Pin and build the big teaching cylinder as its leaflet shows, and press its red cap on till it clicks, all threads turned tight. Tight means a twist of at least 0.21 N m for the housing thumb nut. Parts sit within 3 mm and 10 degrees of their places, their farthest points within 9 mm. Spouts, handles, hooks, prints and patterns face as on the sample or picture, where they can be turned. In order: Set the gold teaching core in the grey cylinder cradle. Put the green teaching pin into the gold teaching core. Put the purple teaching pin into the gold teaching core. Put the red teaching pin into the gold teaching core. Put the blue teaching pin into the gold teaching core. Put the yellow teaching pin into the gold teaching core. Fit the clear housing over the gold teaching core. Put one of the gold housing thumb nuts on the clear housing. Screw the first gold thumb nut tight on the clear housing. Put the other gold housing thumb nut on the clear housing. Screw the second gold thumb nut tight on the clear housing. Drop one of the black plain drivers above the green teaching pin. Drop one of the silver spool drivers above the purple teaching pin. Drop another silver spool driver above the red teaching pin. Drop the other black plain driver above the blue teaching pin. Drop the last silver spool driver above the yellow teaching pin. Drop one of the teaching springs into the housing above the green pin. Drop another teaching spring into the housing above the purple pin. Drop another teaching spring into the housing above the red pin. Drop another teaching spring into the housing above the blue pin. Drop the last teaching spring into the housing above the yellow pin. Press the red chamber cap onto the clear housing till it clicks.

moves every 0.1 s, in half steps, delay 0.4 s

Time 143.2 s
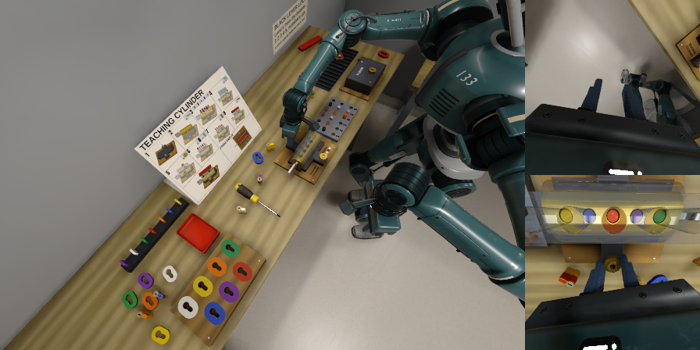C562 R515696392500600500454500411027e563620446 L555653295500600500507500600037e613617252

R500502500498616500500
R500502500498616498500e500490496
R500502500498618498500
R500502500500618498500
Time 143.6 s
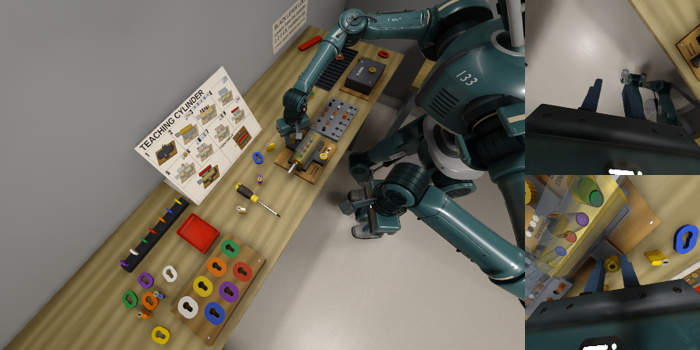C562 R515696392500600500403500474027e563619445 L555653295500600500507500600037e612617251

R500502500500616498500
R500502500498616498500
R500502500498616498500
R500502500498618498500e500488492
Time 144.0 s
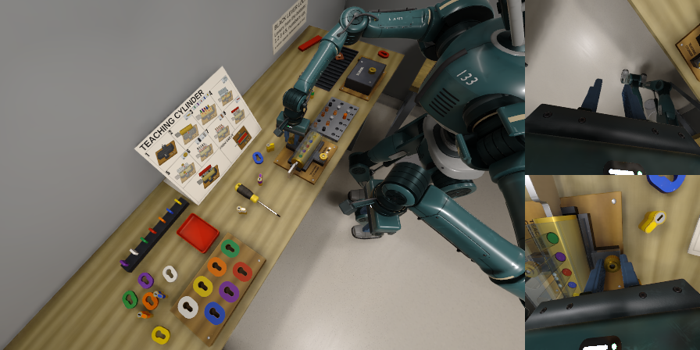C562 R515696392500600500411500545027e563617445 L555653295499600500507500600037e613617251

R500502500498618500500
R500502500498614500500
R500502500498616498500
R500502500498618498500
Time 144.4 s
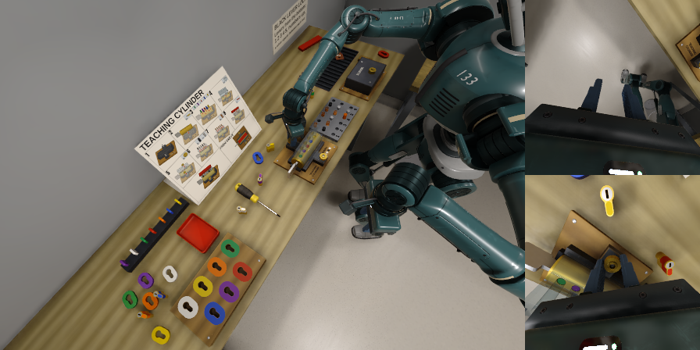C562 R515696392500600500484500599027e563616444 L555653295500600500507500600037e613617251

R500502500498618500500
R500502500500618500500
R500502500498616500500
R500502500498614500500e502482486
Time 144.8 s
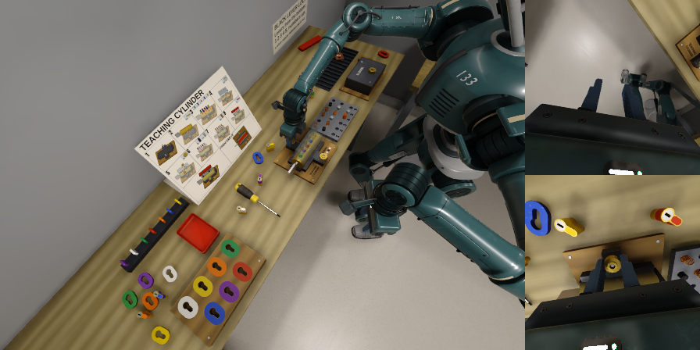C562 R515696392500600500554500584027e563613442 L555653295500600500507500600037e613617251

R500502500500578498500
R500502500500536498500
hold
R502502500500500500500
